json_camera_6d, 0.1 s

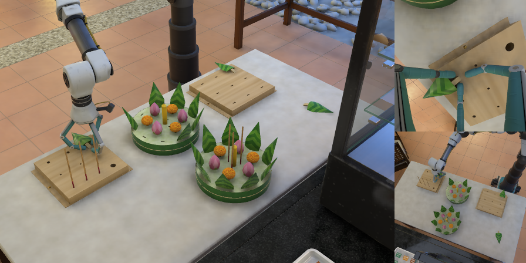R -344 72 1606, 0 79 61, -32 58 -75, 24, tips 0 -18 166, 16 9 167, -16 10 167. Base. Camera 1056, -1 -78 -62
{"arm": {"position": [-0.344, 0.072, 1.606], "rotation": [0.949, 0.190, -0.253, -0.316, 0.579, -0.752], "gripper": 0.024, "thumb": [0.000, -0.018, 0.166], "index": [0.016, 0.009, 0.167], "middle": [-0.016, 0.010, 0.167]}, "base": [0.000, 0.000, 0.000]}

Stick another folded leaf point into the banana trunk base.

{"arm": {"position": [-0.344, 0.073, 1.607], "rotation": [0.949, 0.190, -0.253, -0.316, 0.580, -0.751], "gripper": 0.029, "thumb": [0.000, -0.020, 0.168], "index": [0.018, 0.010, 0.167], "middle": [-0.016, 0.010, 0.168]}, "base": [0.000, 0.000, 0.000]}
